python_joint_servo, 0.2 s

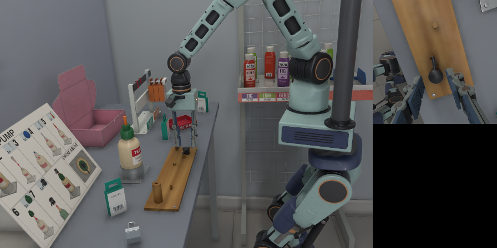R joints -55 30 -30 114 22 42 90, 407 225 62, 0 0 -100, 98 22 0, 41. Torso joints 349. Base. Camera -109 1242 574, 42 -83 -37, -90 -42 -7
arm.servo_j([-0.962, 0.517, -0.518, 1.990, 0.381, 0.733, 1.564])
arm.gripper.move(0.041)
torso.move(0.349)
base.move(0.000, 0.000, 0.000)

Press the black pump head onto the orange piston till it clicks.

arm.servo_j([-0.946, 0.543, -0.502, 1.993, 0.400, 0.706, 1.549])
